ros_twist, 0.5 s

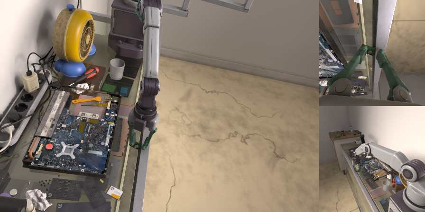R 593 105 22, 18 2 -98, 26 96 7, 26. Camera 1096 66 708, -70 10 -70, -6 98 20

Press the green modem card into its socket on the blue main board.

twist: {linear: {x: -0.057, y: 0.011, z: -0.004}, angular: {x: -0.04, y: 0.26, z: 0.00}}
gripper: {position: 0.026}
